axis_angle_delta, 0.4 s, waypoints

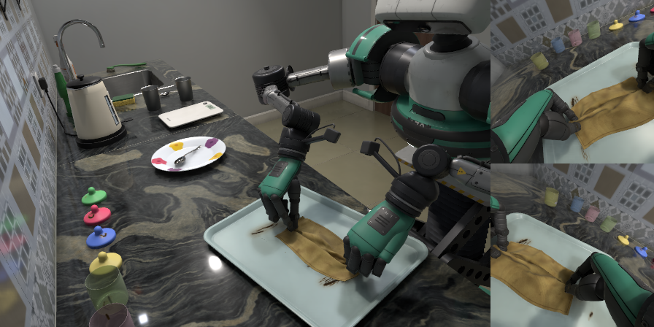R 475 1 19, -6 24 -97, 97 23 0, 0, tips 15 41 126, 17 51 125, 6 44 71, -10 40 63, -21 39 57. L 438 164 18, 5 -25 -97, -98 -22 1, 0, tips 16 -38 125, 17 -52 126, 6 -43 70, -10 -40 62, -21 -40 56. Camera 771 584 521, -30 -83 -47, -91 40 -13

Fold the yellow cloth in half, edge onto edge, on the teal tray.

right position: 0.2 -0.1 -0.3; rotation: -0.09 -0.69 0.72 0.7; thumb: 0.1 1.3 -0.4; index: 0.2 -1.1 -0.4; middle: 0.0 0.0 -0.5; ring: 0.0 0.0 -0.5; little: 0.1 0.0 -0.3
left position: 0.1 0.0 -0.4; rotation: 0.91 -0.36 -0.22 0.4; thumb: 0.0 -1.4 -0.5; index: 0.1 1.1 -0.4; middle: 0.0 0.0 -0.4; ring: 0.0 0.0 -0.4; little: 0.0 -0.1 -0.4
